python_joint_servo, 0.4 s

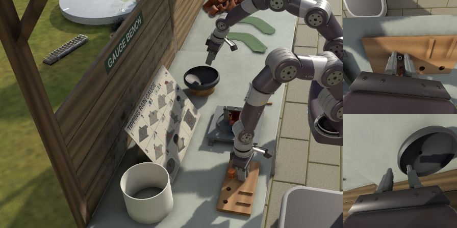R joints 7 36 22 68 -1 33 2, 617 -261 125, 33 -5 -94, 15 99 0, 39. L joints 28 20 38 101 0 21 -40, 358 348 29, 0 0 -100, 21 98 0, 20. Torso joints 718. Base. Camera 173 1443 1274, 29 -71 -64, -95 -29 -11
right.servo_j([0.128, 0.633, 0.392, 1.193, -0.010, 0.581, 0.030])
right.gripper.move(0.039)
left.servo_j([0.492, 0.347, 0.671, 1.762, -0.001, 0.360, -0.698])
left.gripper.move(0.020)
torso.move(0.718)
base.move(0.000, 0.000, 0.000)

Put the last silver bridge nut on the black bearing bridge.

left.servo_j([0.490, 0.346, 0.671, 1.763, -0.002, 0.361, -0.695])
left.gripper.move(0.000)
